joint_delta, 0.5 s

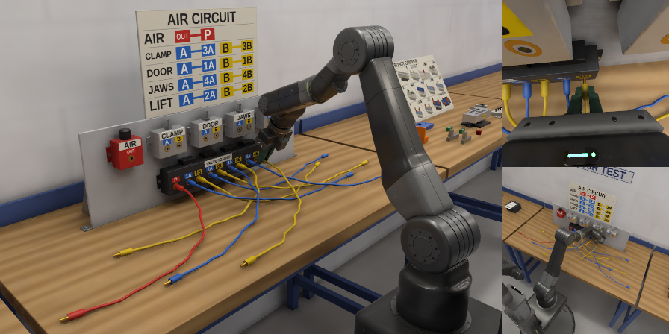R joints 3 40 71 7 40 -13, 722 -87 70, 50 5 -87, 10 -100 0, 12. Torso joints 353. Base. Camera -362 846 555, 73 -59 -34, -64 -77 -1

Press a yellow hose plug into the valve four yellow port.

R498517472497513506488
